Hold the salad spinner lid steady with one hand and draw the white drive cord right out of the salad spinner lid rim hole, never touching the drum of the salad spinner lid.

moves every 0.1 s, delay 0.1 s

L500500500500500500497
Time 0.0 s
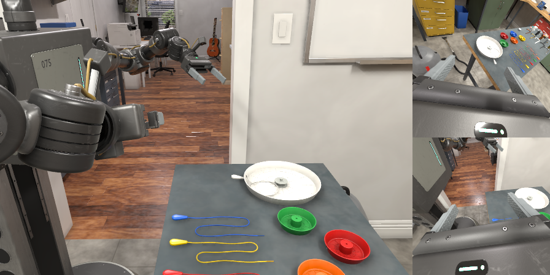C524 R462548374505532595599486500110e409561288 L508561515561546436433486427110e422554595

R504500501500501500500 L501503500
R510500502499504501492 L503507499500499501489
R520502508498508503500 L507513496500498503500
R531505516497513505493 L512520493500497504491
R535509524497516505500 L515525492500497505500
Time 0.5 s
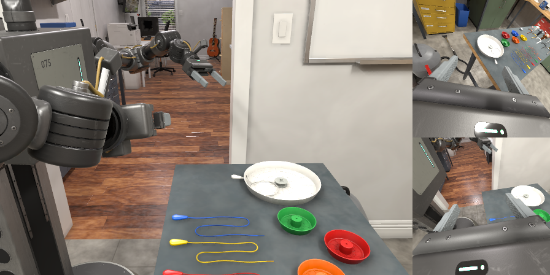C524 R468548376511534593599489492096e412562289 L510564514561547437435485425092e423553595

R534511530497518505493 L517527490500497505491
R530514535496519506500 L519525488500496505500
R526515537496519506493 L520524485501496506492
R523517538496519506500e536500521 L521522484501496506500
R521518538497519506494e536493521 L521520482501497506491
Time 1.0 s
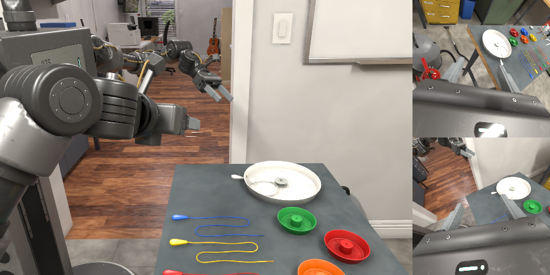C524 R484555392535542584593498463081e429566298 L519577508560554441442479422073e434557591

R518519539496519506500e539483521 L520518479500497505500
R516519538496518505493e542479526 L521515479500496505491
R515520538496518505500e545472530 L521513479501496506500
R514522537496519506493e548464536 L522511478501496506491
R513523537496519506500e550455544 L522510476500496506500
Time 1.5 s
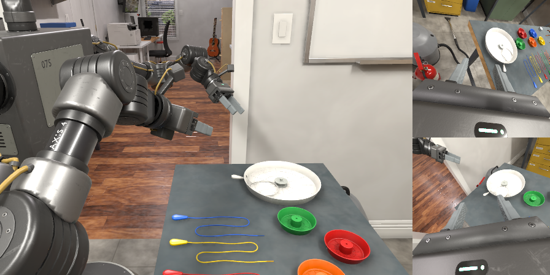C524 R493565411554551567577503436062e449558310 L530585497558560445449475418048e452568578

R512523537496518506493e548447553 L521509477500496505491
R511525537496519506500e545440564 L521509476501497505500e530500474
R511526534496519506494e539436574 L521508477501497505492e528494476
R511528533496519506500e530438583 L521508476500496506500e527495475
R512529532496518506496e519442588 L520509476500496506495e526496473
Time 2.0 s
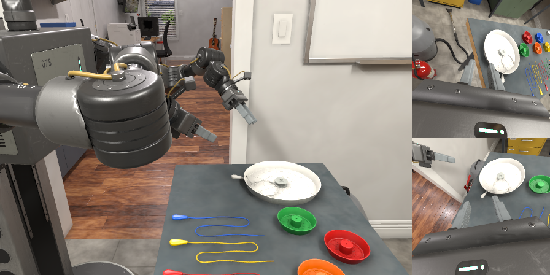C524 R500578430566561544552506415048e472532338 L541590485555566449456471415029e467570564

R512531530495518506500e509451590 L519511476501496506500e524496474
R512533527495519506500e501464588 L519513477501496505500
R512535525496519507500e494475584 L519516478500496505500
R513537521496519507500e492492572 L518519480500496505500
R514536516497517506500 L515522483501496505500
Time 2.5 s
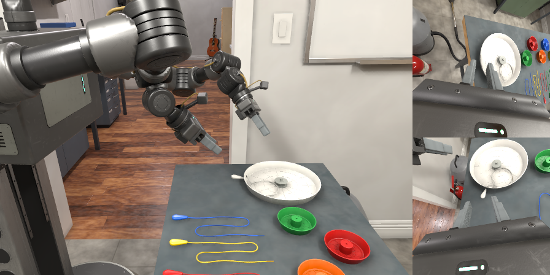C524 R507594444569571517521503402044e478511381 L551597473551572453465467412024e478569550

R513534511497515505500 L512521486501497504500
R510528505498512504500 L508518490500498503500
R506519502498508503500 L505512494500498502500
R502510500499504502500 L502506498
hold
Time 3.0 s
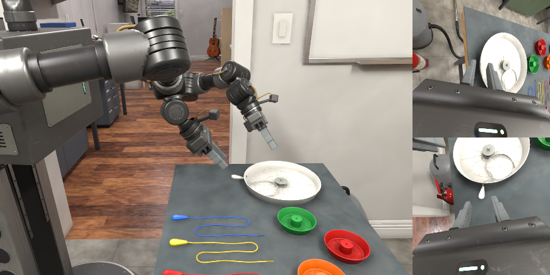C524 R513608447565576500500500400044e476519399 L556606467549575456471466410024e482571542

hold
R500500500
L500500500
R501501500 L501501500500500501500
R504505500 L503505497
R509510501500501500500 L507510494
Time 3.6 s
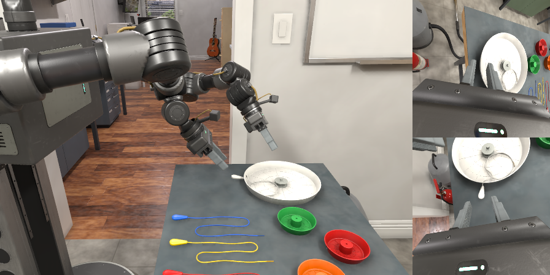C524 R513609447565576499499500400044e476520400 L556606467549575456472466410024e482571541

R515517501 L511517491
R518520501500502500500e502521499 L513520490
R517519501e503526495 L512519489
R513515500 L509515491
R509510499 L506510494
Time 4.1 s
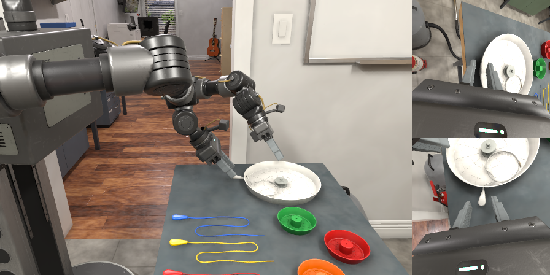C524 R520617448564576498497500400044e477528399 L561614463548576456472466410024e483574535

R505506499500501499500 L503505496
R502502500 L501502499
hold
hold
R500500500500500500466 L500500499500500500476
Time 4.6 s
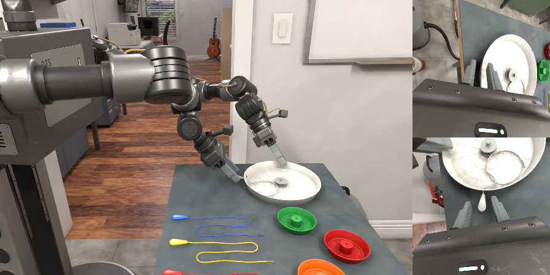C524 R522619448565576497496500400044e478532399 L562617461548576456472466410024e484575533

hold
hold
hold
hold
hold
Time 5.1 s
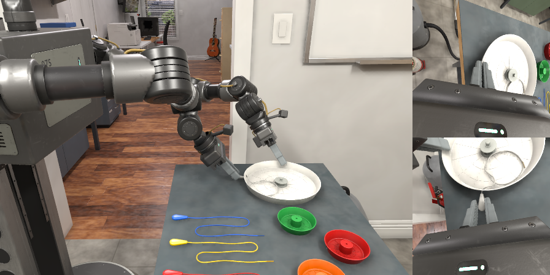C524 R522619448565576497496500400016e478532399 L562617461548576456472466410002e484575533

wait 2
R495498501500499500500
R488495503
R478486505500498501500
R470477505500497501500
R466465503500497501500e495465507
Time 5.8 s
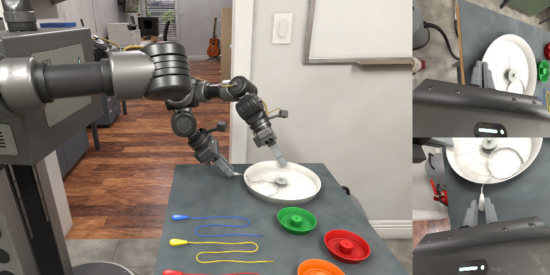C524 R516616449565576499498500400016e477530400 L563617461548576456472466410002e484575533

R465457501500497500500e489445512
R468450498500497500500e484434510
R472448496499497501500e479432506
R476446494499496502500e478436497 L500500500
R478444493500496501500e473435492
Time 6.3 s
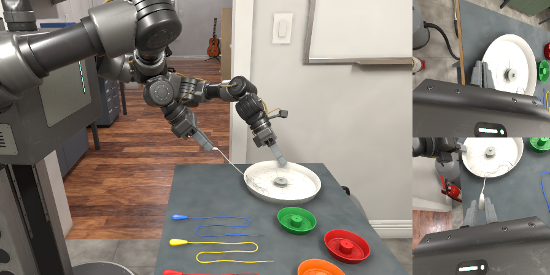C524 R501593449564577503504500400016e472504403 L562617461548576456472466410002e484575533

R481443492500496501500e473441485
R484443493500497501500e475449478
R487442493500496501500
R489443493500496501500
R491441493500496501500
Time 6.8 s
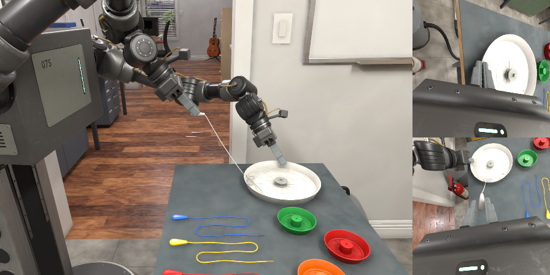C524 R492564446563577508511500401016e459477395 L562617461548576456472466410002e484575533

R492440493500496501500e473464468
R494440493500496501500e464461471
R496440494500496501500e463465473
R498440495500496501500e468474474
R500442495500496500500
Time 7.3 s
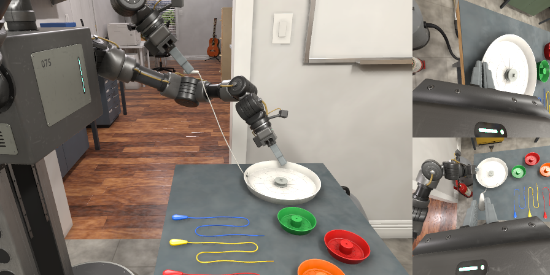C524 R489534442561578511518500402016e444458380 L562617461548576456472466410002e484574533

R502442496500497500500
R502444497500497500500
R502451497500497501500
R503462498500497500500
R503474499
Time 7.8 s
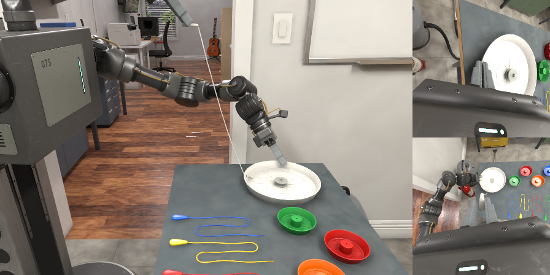C524 R489507441560579515524501403016e432451371 L562617461548576456472466410002e484575533

R503484499
R501492500500500500500
hold
R500500500
hold
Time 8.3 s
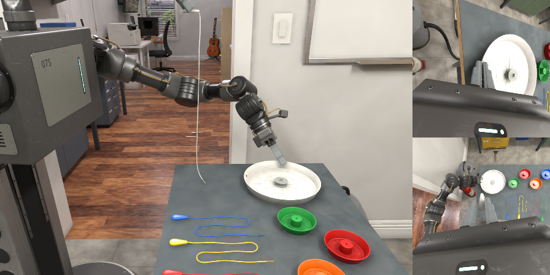C524 R490501440560579516525500403016e429449371 L563617461548576456472466410002e484575533

hold
hold
hold
hold
hold
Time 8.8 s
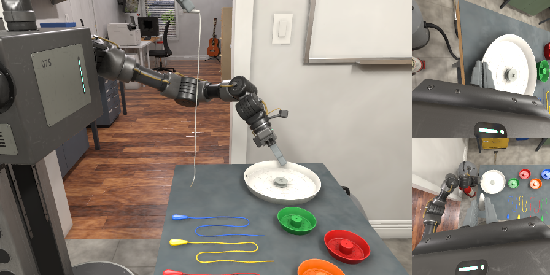C524 R490501440560579516525500403016e429449371 L563617461548576456472466410002e484575533

hold
hold
R500507498
R501516497
R504532495500499500500e513508492
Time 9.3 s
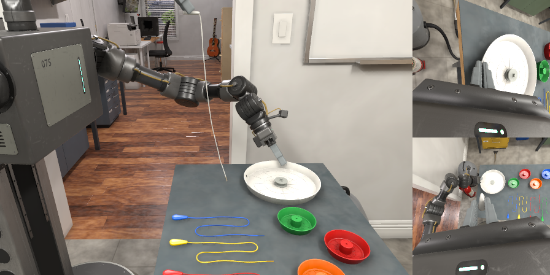C524 R490503440560579516525500403016e430449370 L562617461548576456472466410002e484575533

R506544494
R507552494500498500500
R509556494500498499500
R511556495
R511555496501499500500e529523502
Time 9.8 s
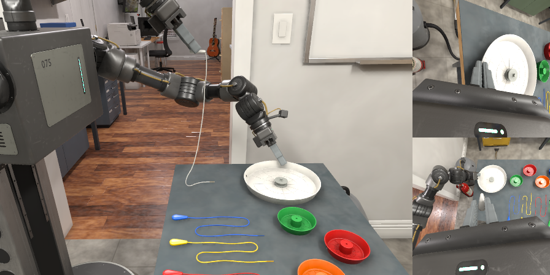C524 R494527437560578517527500404016e441456367 L563617461548576456472466410002e484575533

R512555498501498500500
R513555498
R514556499500498499500
R514554499
R514554500500498499500e528536508
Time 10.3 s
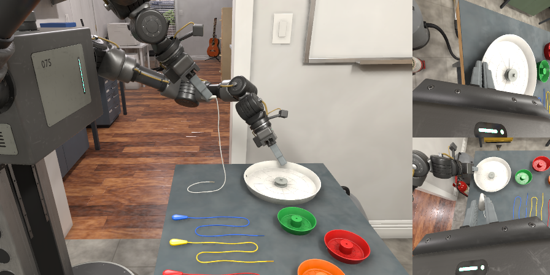C524 R501555436560578519530501405016e457471369 L563617461548576456472466410002e484575533

R513555500e526537508
R512556500e525540508
R511555500500499499500e524543506
R508556499500498499500e522545504
R503556498
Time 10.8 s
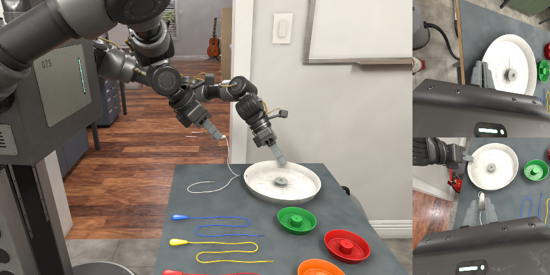C524 R507584436560577521532500405016e470491373 L563617461548576456472466410002e484575533

R495555495500499499500
R487553494500498499500
R480547491
R477541490501499500500e507532503
R477531491501499500500e505525505
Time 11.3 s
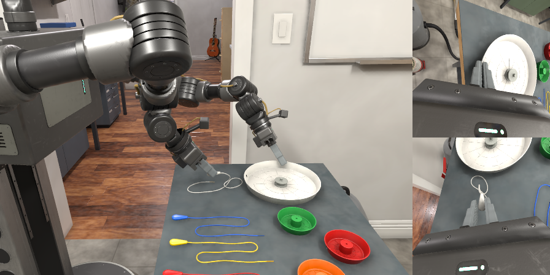C524 R503608434561576522535500406016e478513374 L563617461548576456472466410002e484575533

R480523492
R485514494
R490509496
R496504498
hold
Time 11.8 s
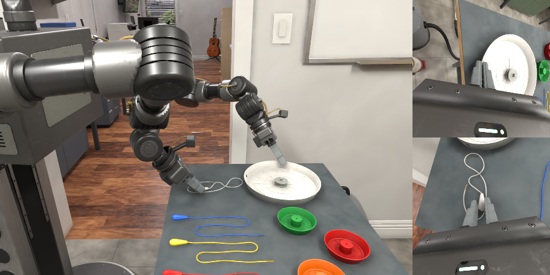C524 R494619430560576523536501407016e480522375 L563617461548575456472466410002e484575533

hold
hold
R500500500500500500520 L500500500500500500522
hold
hold
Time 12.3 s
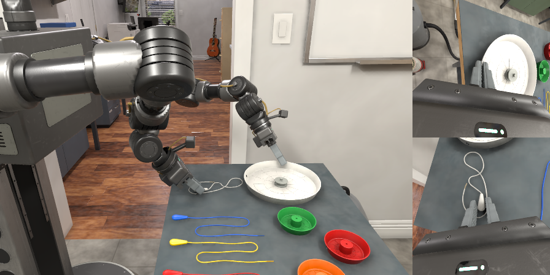C524 R494619430560576523535500407027e480523375 L563617461548575456472466410010e484575533

hold
R498497499 L498497501
R494492497 L495492504
R487483495 L490482509
R480471493 L484471515
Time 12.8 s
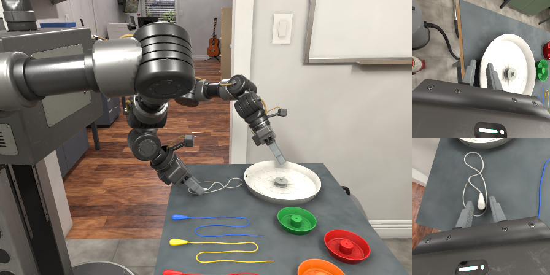C524 R492617429560576523535501407036e480521376 L561615462548576456472466410024e483574534

R476462491 L480462518
R475458491e483447529 L480458518
R479461491 L483460515e502470522
R485471493 L488471510e502469520
R492483496 L493483506e501477514
